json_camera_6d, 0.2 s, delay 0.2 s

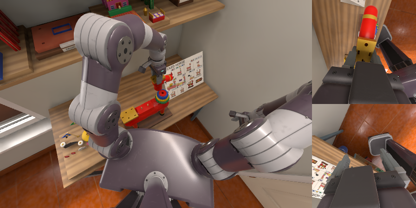R 440 135 660, 1 46 89, -20 87 -44, 94. L 3 -140 663, -1 45 89, 51 77 -39, 43. Base. Camera 972, 0 -46 -89
{"right": {"position": [0.440, 0.135, 0.660], "rotation": [0.979, 0.176, -0.101, -0.203, 0.873, -0.444], "gripper": 0.094}, "left": {"position": [0.003, -0.140, 0.663], "rotation": [0.862, -0.449, 0.236, 0.507, 0.770, -0.387], "gripper": 0.043}, "base": [0.000, 0.000, 0.000]}

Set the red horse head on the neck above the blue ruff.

{"right": {"position": [0.440, 0.135, 0.660], "rotation": [0.979, 0.177, -0.100, -0.203, 0.873, -0.444], "gripper": 0.094}, "left": {"position": [0.036, -0.128, 0.677], "rotation": [0.862, -0.452, 0.229, 0.507, 0.768, -0.392], "gripper": 0.040}, "base": [0.000, 0.000, 0.000]}
